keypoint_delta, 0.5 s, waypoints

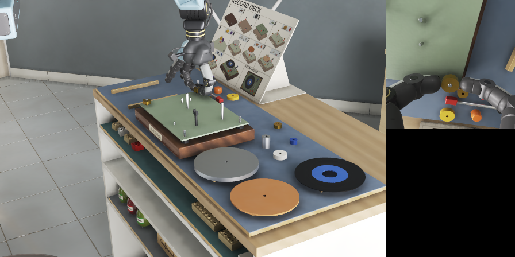R -14 720 1816, 0 100 0, -57 0 82, 27, tips 0 -26 157, 30 124 157, 0 24 160, -30 123 159. Base. Camera 795, -2 42 91, 100 4 0

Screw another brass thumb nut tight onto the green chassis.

R500500500505500515496500485t500505499i500499501m500493498r500501499 B500500500
